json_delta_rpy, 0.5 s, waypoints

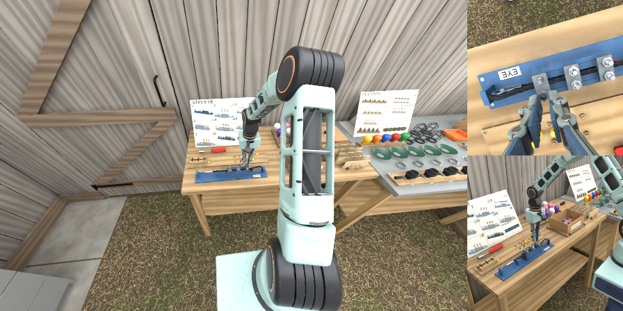R 543 -10 92, 1 0 -100, 2 100 0, 12. Base. Camera -1 126 725, 68 -8 -73, -12 -99 0

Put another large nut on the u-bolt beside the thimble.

{"arm": {"position": {"x": -0.8, "y": -1.6, "z": -6.5}, "rotation": {"roll": 0.0, "pitch": -0.4, "yaw": -13.8}, "grip": 0.06}}
